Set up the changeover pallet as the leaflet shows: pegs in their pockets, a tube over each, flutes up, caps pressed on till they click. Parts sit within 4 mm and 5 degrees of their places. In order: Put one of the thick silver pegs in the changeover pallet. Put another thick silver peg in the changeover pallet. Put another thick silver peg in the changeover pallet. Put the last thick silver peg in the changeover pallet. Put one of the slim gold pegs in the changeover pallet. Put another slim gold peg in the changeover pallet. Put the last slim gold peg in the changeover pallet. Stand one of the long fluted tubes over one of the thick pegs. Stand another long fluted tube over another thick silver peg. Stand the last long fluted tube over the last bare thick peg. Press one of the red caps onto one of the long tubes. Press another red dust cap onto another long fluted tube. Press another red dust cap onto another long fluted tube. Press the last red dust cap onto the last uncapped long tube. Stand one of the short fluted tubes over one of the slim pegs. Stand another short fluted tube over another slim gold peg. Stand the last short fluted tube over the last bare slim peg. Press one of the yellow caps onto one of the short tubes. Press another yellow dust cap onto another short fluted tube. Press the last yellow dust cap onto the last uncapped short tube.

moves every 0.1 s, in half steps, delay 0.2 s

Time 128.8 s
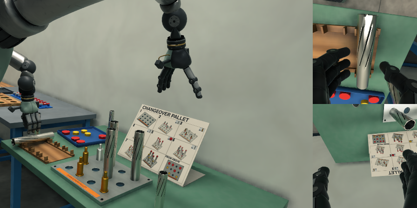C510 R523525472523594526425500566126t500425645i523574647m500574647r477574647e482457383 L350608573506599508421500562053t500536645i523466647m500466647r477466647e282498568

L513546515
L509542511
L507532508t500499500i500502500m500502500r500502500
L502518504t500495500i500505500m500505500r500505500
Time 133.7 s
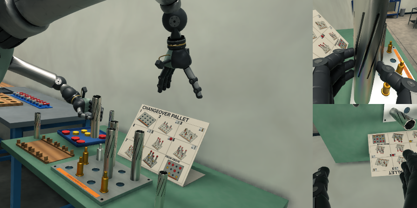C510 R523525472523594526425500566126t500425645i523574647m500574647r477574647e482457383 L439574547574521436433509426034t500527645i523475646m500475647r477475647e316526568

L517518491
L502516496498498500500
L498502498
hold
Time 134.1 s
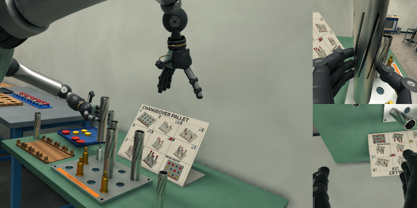C510 R523525472522594526425500566126t500425645i523574647m500574647r477574647e482457383 L445576544574512434434500425034t500527645i523475646m500475647r477475647e322532565

L496496500
hold
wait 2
L496494500
hold
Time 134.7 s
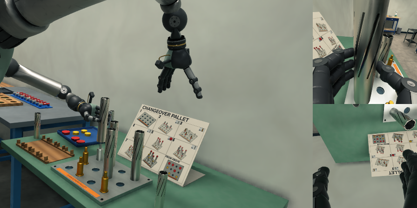C510 R523525472522594526425500566126t500425645i523574647m500574647r477574647e482457383 L445576545575512435434500425034t500527644i523475646m500475647r477475647e322532565

hold
hold
L494512500500500498500
L492526503500500494500
L494534500
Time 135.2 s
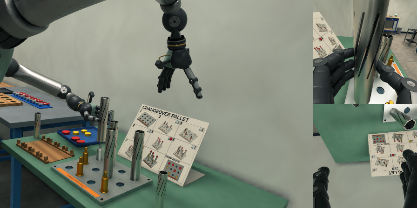C510 R523525472523594526425500566126t500425645i523574647m500574647r477574647e482457383 L445576545575512435434500425034t500527645i523475646m500475647r477475647e323532564

L498532500
L498528498
L496522498
L496520498
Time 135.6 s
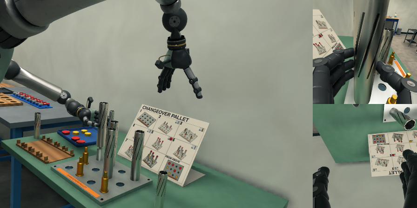C510 R523525472523594526425500566126t500425645i523574647m500574647r477574647e482457383 L444584546575510435434501425034t500527644i523475646m500475647r477475647e326536562

L496524498
L496530498
L498534498
L498532500500500500500
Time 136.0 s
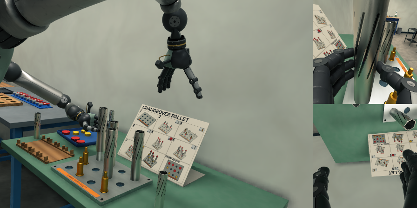C510 R523525472523594526425500566126t500425645i523574647m500574647r477574647e482457383 L444590545575510435434501425034t500527645i523475646m500475647r477475647e328538560

L498528498
L496524498
L496518498
hold
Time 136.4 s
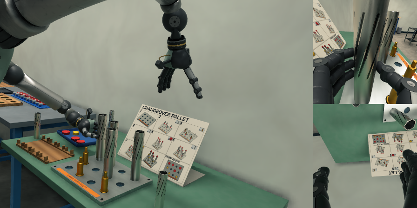C510 R523525472523594526425500566126t500425645i523574647m500574647r477574647e482457383 L444598545575510434434501425034t500527645i523475646m500475647r477475647e333541557

L498500498
hold
hold
Lt500477491i500513496m500513496r500513496
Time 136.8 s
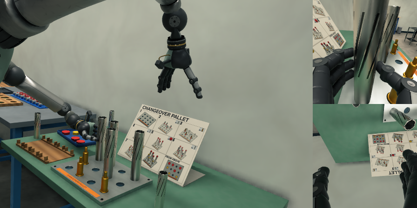C510 R523525472523594526425500566126t500425645i523574647m500574647r477574647e482457383 L444600545575510435434501425034t500527644i523475646m500475647r477475647e334541557

Lt500492498i500504499m500505499r500505499
L496498498t500501500i500499500m500499500r500499500
hold
Li500499500m500499500r500499500
Lt500501500
Lt500503500i500497500m500497500r500498500
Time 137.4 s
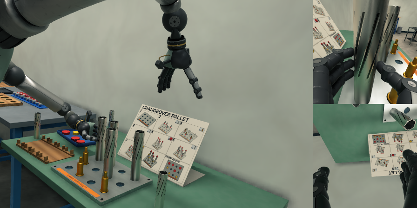C510 R523525472523594526425500566126t500425645i523574647m500574647r477574647e482457383 L444600545575510435434501425039t500529645i523473647m500473647r477473647e334541557

L498498498t500507500i500493500m500493500r500492500
Lt500508500i500491500m500491500r500491500
L496498502t500505500i500494500m500494500r500494500
L481496513
L464492526
L450488535502500502500
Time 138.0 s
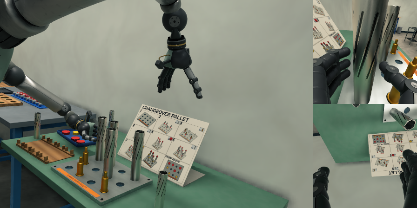C510 R523525472523594526425500566126t500425645i523574647m500574647r477574647e482457383 L444600546575510434434501425053t500536645i523465647m500465647r477465647e333541557

L442482536504500506500
L436474534513500515500
L432464531524502526500e427422549
L428458527528502532500
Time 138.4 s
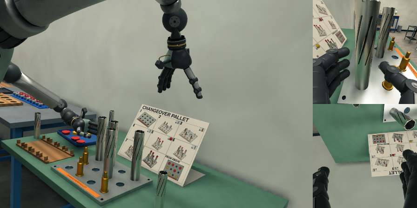C510 R523525472522594526425500566126t500425645i523574647m500574647r477574647e482457383 L433597553575515435434501424054t500536645i523465647m500465647r477465647e321535563

L425456523530500534500
L427454521530502536500
L429452521530502536500
L433456518528502532500
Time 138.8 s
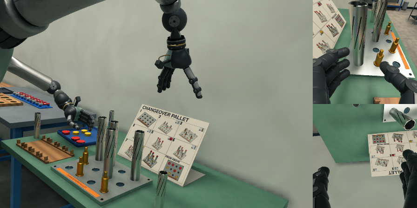C510 R523525472523594526425500566126t500425645i523574647m500574647r477574647e482457383 L417589559567546442434501425054t500536645i523465647m500465647r477465647e305515571

L439460516524502528500
L457472513518502523500
L474484508511502513500
L488490503
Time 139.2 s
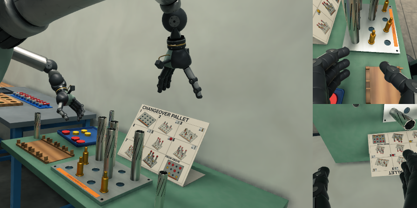C510 R523525472523594526425500566126t500425645i523574647m500574647r477574647e482457383 L403581563554570453434501425054t500536645i523465647m500465647r477465647e297503573

L496496500502500502500
hold
hold
hold
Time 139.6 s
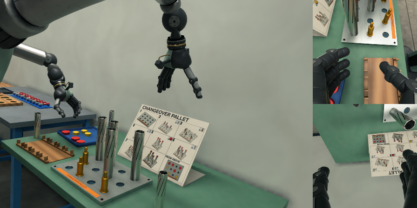C510 R523525473523594526425500566126t500425645i523574647m500574647r477574647e482457383 L401580564551574456434501425054t500536645i523465647m500465647r477465647e296502573

hold
L500498496
L502500496
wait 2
L498498498
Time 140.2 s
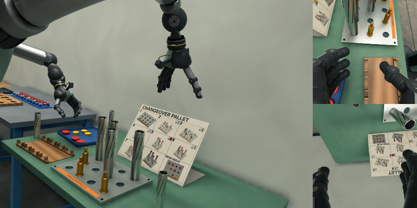C510 R523525472523594526425500566126t500425645i523574647m500574647r477574647e482457383 L402580564551574456434501425054t500536645i523465647m500465647r477465647e297502573

hold
Lt500503501i500497501m500498500r500496500
Lt500512503i500485501m500489502r500484501
Lt500523504i500455496m500475503r500456496
Lt500532501i500441485m500468500r500450491
Lt500529497i500456485m500473497r500452482
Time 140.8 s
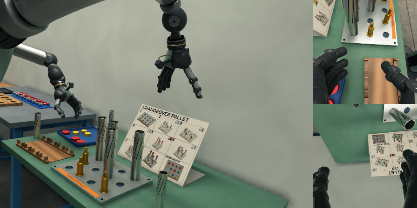C510 R523525472523594526425500566126t500425645i523574647m500574647r477574647e482457383 L402580564551574456434501425075t500546648i523447649m500453649r477447648e297502573

Lt500520496i500477487r500475487
Lt500512497i500489492m500493498r500488492
Lt500506498r500493494
Lt500502499i500496496
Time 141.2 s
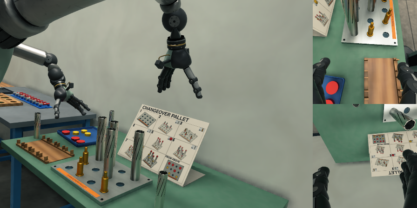C510 R523525472523594526425500566126t500425645i523574647m500574647r477574647e482457383 L402580564551574456434501425126t500574646i523402633m500427647r477403633e297502573

B502498500
Li500499499 B510494500
B521487500
Li500497498 B531480501
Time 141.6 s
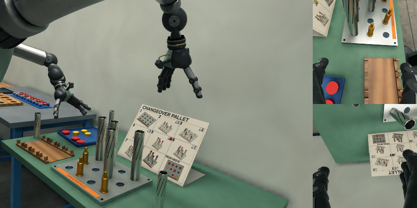C510 R523525473523594526425500566126t500425645i523574647m500574647r477574647e484457384 L403579564551574456434501425126t500575645i523401632m500426647r477398629e299502573

Li500497497 B539475501
Li500498498 B545471501
Li500499499 B548469500
B548469501
